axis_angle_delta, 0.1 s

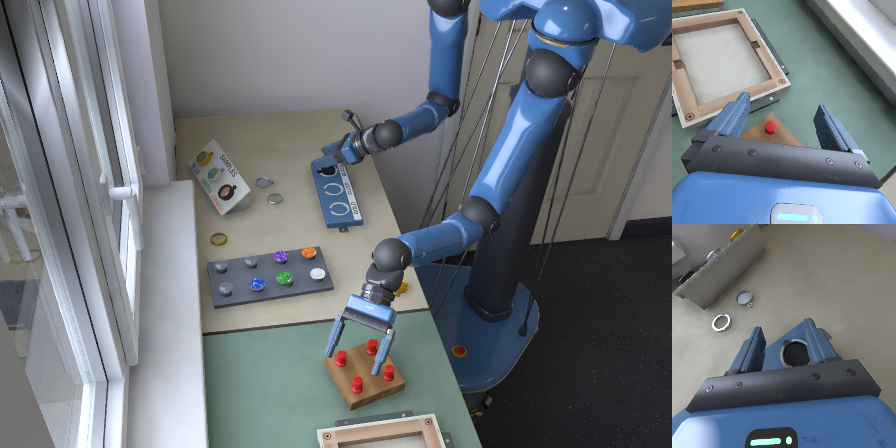R 418 -221 73, 59 -57 -57, -70 -72 0, 55. L 670 490 120, 61 52 -60, 65 -76 0, 90. Base. Camera 1112 1255 1238, -34 -67 -65, -91 42 4

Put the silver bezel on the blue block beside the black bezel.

right position: 3.0 -0.3 0.2; rotation: 0.00 0.00 -1.00 9.0
left position: 0.1 0.0 -0.1; rotation: -0.47 0.88 -0.04 0.1
base: 0.0 0.0 0.0
